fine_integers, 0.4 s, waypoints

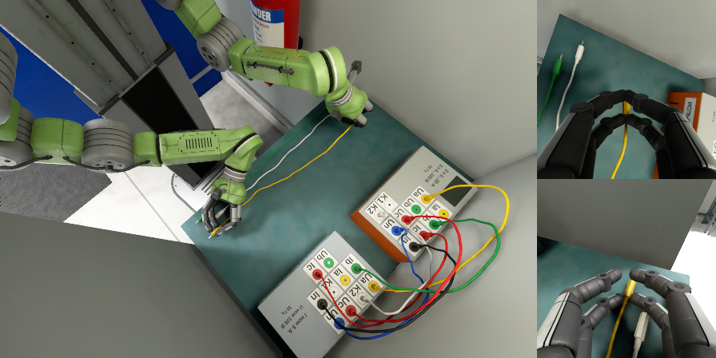R 345 -156 27, 26 -85 -47, -96 -29 0, 9, tips 19 -13 145, 18 12 145, -18 12 145, -18 -12 145. L 455 318 116, 30 41 -86, 92 11 37, 0, tips 19 3 145, 18 -6 146, -18 -7 146, -18 8 146. Base. Camera 542 -99 746, -24 19 -95, 76 65 -6
34536,-15642,2735,18170,-13530,10981,853,1885,-1290,14536,1842,1163,14482,-1842,1199,14497,-1842,-1203,14485,45468,31785,11582,-19102,-23085,-8162,0,1863,256,14470,1842,-586,14581,-1842,-749,14623,-1842,763,14604,0,0,0

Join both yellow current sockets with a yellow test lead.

34511,-15626,2381,18191,-13547,10962,520,1885,-1055,14701,1842,994,14659,-1842,1628,14647,-1842,-1610,14665,45431,31810,11587,-19103,-23086,-8156,0,1886,-3282,11528,1842,4400,9634,-1842,4391,9647,-1842,-4325,9743,0,0,0
